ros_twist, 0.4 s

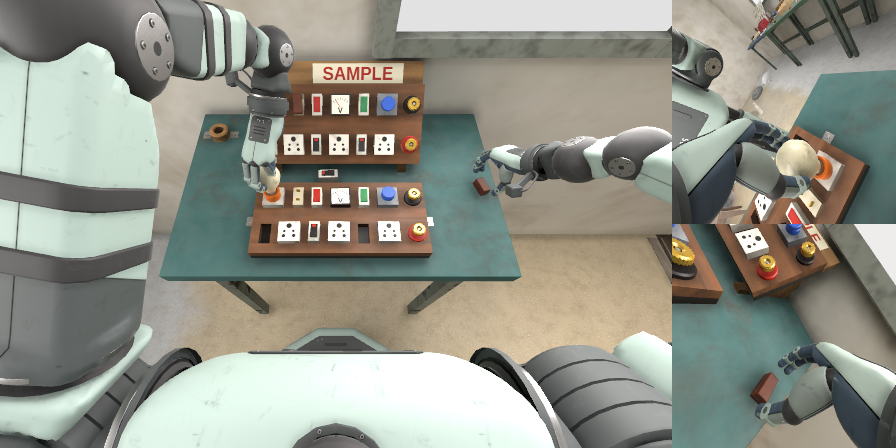R 496 -342 38, 0 0 -100, 96 29 0, 53, tips 13 6 104, 20 72 106, 5 72 105, -8 34 56. L 452 132 124, -1 -2 -100, 96 -27 0, 45, tips 13 -10 104, 20 -69 105, 5 -68 105, -8 -36 47. Base. Head 0 63. Camera 117 -4 570, 45 0 -89, 0 -100 0

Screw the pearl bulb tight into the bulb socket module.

right_twist: {linear: {x: 0.000, y: 0.001, z: 0.000}, angular: {x: 0.00, y: 0.00, z: 0.00}}
right_gripper: {position: 0.053}
right_thumb: {thumb_x: 0.000, thumb_y: 0.000, thumb_z: 0.000}
right_index: {index_x: 0.000, index_y: 0.000, index_z: 0.000}
right_middle: {middle_x: 0.000, middle_y: 0.000, middle_z: 0.000}
right_ring: {ring_x: 0.000, ring_y: 0.000, ring_z: 0.000}
left_twist: {linear: {x: 0.000, y: 0.002, z: 0.007}, angular: {x: 0.00, y: 0.00, z: 0.00}}
left_gripper: {position: 0.031}
left_thumb: {thumb_x: -0.002, thumb_y: 0.038, thumb_z: 0.007}
left_index: {index_x: 0.003, index_y: -0.020, index_z: 0.002}
left_middle: {middle_x: 0.001, middle_y: -0.018, middle_z: 0.006}
left_ring: {ring_x: 0.000, ring_y: 0.000, ring_z: 0.000}
cmd_vel: {linear: {x: 0.000, y: 0.000}, angular: {z: 0.000}}
head: {pan: 0.00, tilt: 0.00}
